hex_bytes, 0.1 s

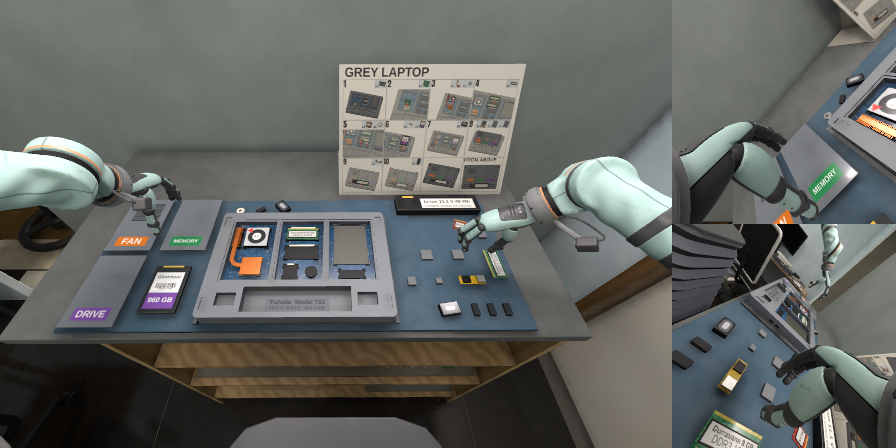R 285 463 327, -5 100 1, -98 -5 18, 38, tips 13 14 105, 20 65 106, 6 64 105. L -333 412 373, 0 100 0, -2 0 -100, 76, tips 13 5 105, 20 -84 105, 5 -84 105. Base. Head 0 43. Camera 526, 0 77 64, 100 0 0

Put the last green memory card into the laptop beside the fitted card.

81475B83D8197F775C87B8008008008008008008008008008008008008008008000DD800800800800800800800800800800800800800800
